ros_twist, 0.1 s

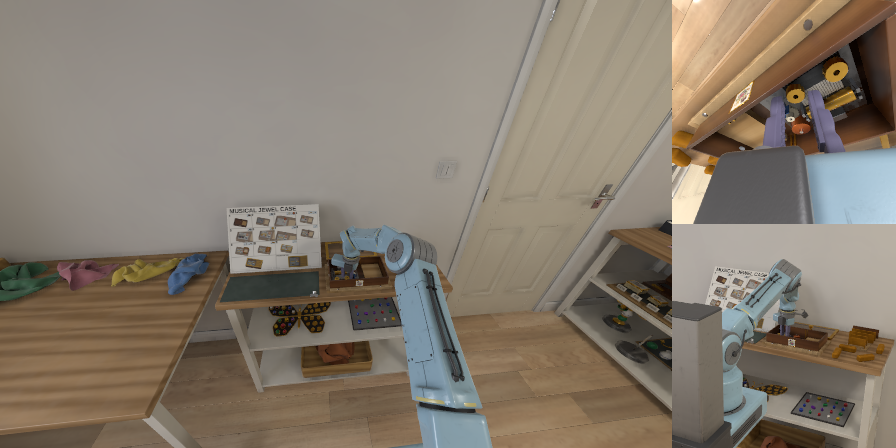R 720 48 852, 1 0 -100, 43 90 1, 25. Base. Camera 29 176 1536, 85 -8 -52, -10 -100 0

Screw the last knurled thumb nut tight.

twist: {linear: {x: 0.006, y: -0.004, z: -0.040}, angular: {x: -0.01, y: 0.00, z: 0.53}}
gripper: {position: 0.025}
cmd_vel: {linear: {x: 0.000, y: 0.000}, angular: {z: 0.00}}
